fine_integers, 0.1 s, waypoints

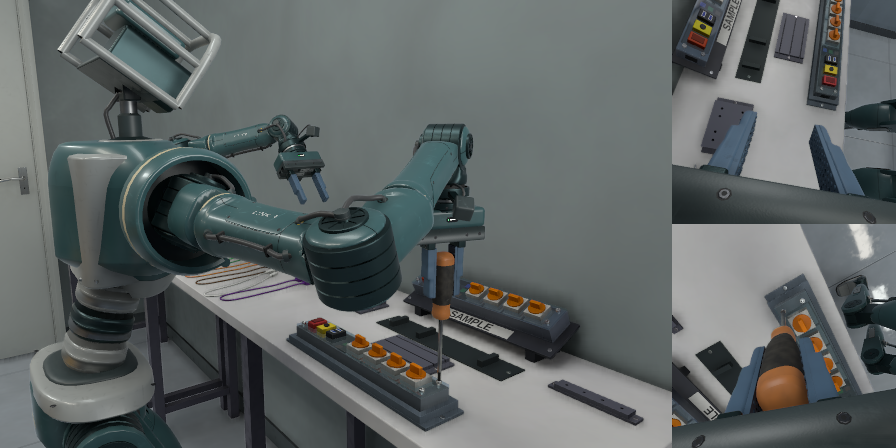R 355 -411 1049, 0 0 -100, -96 28 0, 29. L 457 105 1122, 0 -66 -75, -100 1 0, 50. Base. Camera -197 -939 1288, 56 81 -18, 82 -57 -1
35536,-41066,104924,18896,-25068,-55,2871,45714,10501,112173,17950,-18039,6779,5046,0,0,0

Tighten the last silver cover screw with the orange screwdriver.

35604,-41155,105885,23964,-20197,-9,0,45715,10510,112161,17947,-18032,6808,5046,3,63,2
